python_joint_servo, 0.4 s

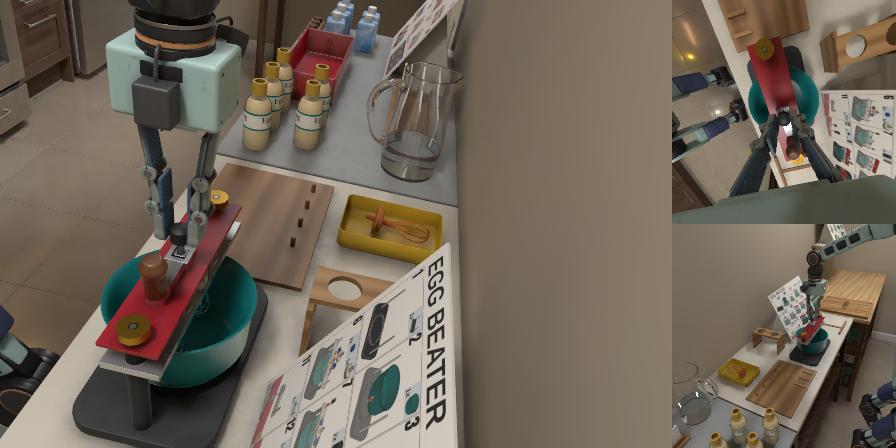R joints -6 19 -11 100 4 61 86, 500 -21 1030, 0 0 -100, 100 -3 0, 21. Torso joints 342. Base. Camera 672 -449 1380, -3 81 -59, 98 15 15
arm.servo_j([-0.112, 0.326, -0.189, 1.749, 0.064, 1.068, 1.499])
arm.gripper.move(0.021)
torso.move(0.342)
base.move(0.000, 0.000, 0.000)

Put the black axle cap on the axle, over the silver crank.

arm.servo_j([-0.109, 0.346, -0.188, 1.773, 0.071, 1.025, 1.494])
arm.gripper.move(0.000)
